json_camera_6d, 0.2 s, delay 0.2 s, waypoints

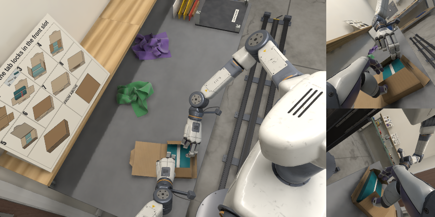R 113 177 1113, -32 72 62, 6 67 -74, 63, tips 15 7 124, 24 84 125, 6 84 125, -10 40 66, -21 39 60. L 36 247 1081, 10 12 99, -2 99 -12, 40, tips 15 -18 124, 24 -74 125, 6 -74 126, -10 -40 66, -21 -39 60. Base. Camera 1132, -9 -50 -86
{"right": {"position": [0.113, 0.177, 1.113], "rotation": [0.947, 0.198, 0.252, 0.057, 0.670, -0.740], "gripper": 0.063, "thumb": [0.015, 0.007, 0.124], "index": [0.024, 0.084, 0.125], "middle": [0.006, 0.084, 0.125], "ring": [-0.010, 0.040, 0.066], "little": [-0.021, 0.039, 0.060]}, "left": {"position": [0.036, 0.247, 1.081], "rotation": [0.994, 0.006, -0.106, -0.019, 0.993, -0.116], "gripper": 0.040, "thumb": [0.015, -0.018, 0.124], "index": [0.024, -0.074, 0.125], "middle": [0.006, -0.074, 0.126], "ring": [-0.010, -0.040, 0.066], "little": [-0.021, -0.039, 0.060]}, "base": [0.000, 0.000, 0.000]}

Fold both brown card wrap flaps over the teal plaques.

{"right": {"position": [0.114, 0.201, 1.116], "rotation": [0.882, 0.272, 0.386, 0.039, 0.773, -0.633], "gripper": 0.076, "thumb": [0.015, -0.001, 0.123], "index": [0.024, 0.090, 0.125], "middle": [0.006, 0.090, 0.125], "ring": [-0.010, 0.040, 0.066], "little": [-0.021, 0.039, 0.059]}, "left": {"position": [0.037, 0.241, 1.103], "rotation": [0.995, 0.002, -0.101, -0.024, 0.974, -0.224], "gripper": 0.041, "thumb": [0.015, -0.019, 0.125], "index": [0.024, -0.073, 0.125], "middle": [0.006, -0.074, 0.125], "ring": [-0.010, -0.040, 0.066], "little": [-0.021, -0.039, 0.059]}, "base": [0.000, -0.001, 0.001]}
